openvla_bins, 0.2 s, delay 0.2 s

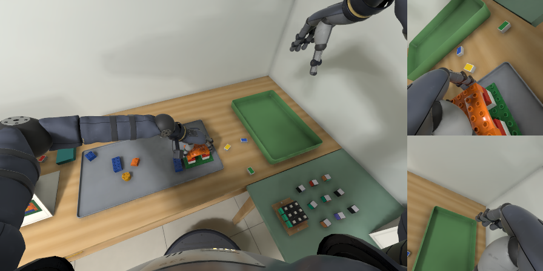R 266 -207 440, 0 59 81, -7 -80 59, 96, tips 15 -12 123, 21 106 124, 4 106 125, -13 107 122, -28 104 102. L -26 67 692, -2 59 81, -94 26 -21, 96, tips 15 11 123, 24 -104 125, 6 -105 125, -10 -43 57, -22 -41 51. Camera 665, 0 -59 -81

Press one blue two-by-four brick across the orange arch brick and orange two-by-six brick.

128 128 128 128 128 128 255 128 128 128 128 128 128 128 128 128 128 128 128 128 128 128 124 121 118 128 125 124 255 128 128 128 128 129 129 128 128 128 128 129 130 128 128 130
